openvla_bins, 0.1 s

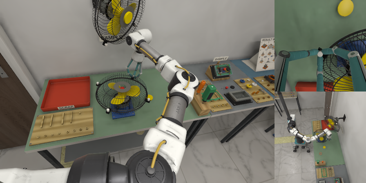R -27 -107 995, -20 65 73, -35 65 -68, 8, tips 0 -11 198, 9 4 198, -8 4 197. Base. Camera 1601, 6 -69 -72

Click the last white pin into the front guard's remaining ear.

128 124 123 128 128 128 6 128 128 128 128 128 128 128 128 128 128 128 128
